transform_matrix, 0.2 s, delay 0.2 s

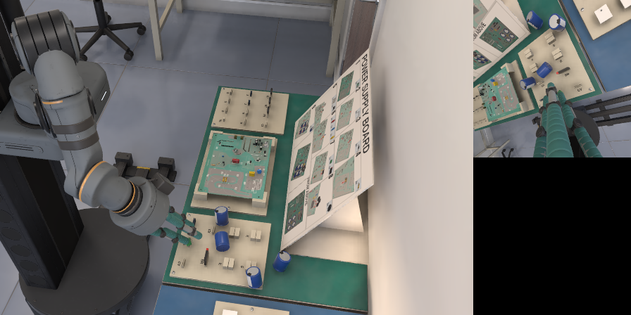R 459 -247 854, 45 29 -84, 29 -94 -17, 23. Base. Camera 655 -861 1775, -10 67 -73, 99 15 0
matrix: 0.843 0.289 0.454 0.459 0.167 -0.942 0.291 -0.247 0.512 -0.169 -0.842 0.854; gripper: 0.023
base: 0.000 0.000 0.000

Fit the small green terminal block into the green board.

matrix: 0.806 0.131 0.577 0.457 -0.107 -0.926 0.361 -0.249 0.582 -0.353 -0.733 0.856
